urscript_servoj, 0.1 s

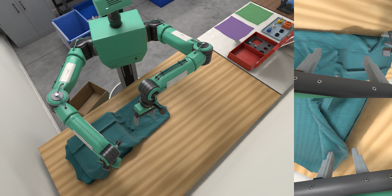R joints 97 23 -109 59 -87 89 -113, 756 -260 908, -4 -26 -97, 53 81 -24, 38. L joints 104 20 -87 87 99 -83 -91, 636 -7 1085, 16 -22 -96, 34 -90 26, 90. Torso joints 578. Base. Camera 1004 -48 1900, -51 9 -86, 29 95 -7
servoj([1.6922, 0.4025, -1.9101, 1.0245, -1.5201, 1.5588, -1.9733]) # right
rq_move(166) # right
servoj([1.8093, 0.3559, -1.5155, 1.5161, 1.7224, -1.4481, -1.5942]) # left
rq_move(46) # left
set_torso([0.578])
set_base([0.000, 0.000, 0.0000])

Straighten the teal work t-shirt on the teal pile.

servoj([1.6917, 0.4020, -1.9102, 1.0232, -1.5199, 1.5588, -1.9740]) # right
set_base([0.000, 0.000, 0.0005])
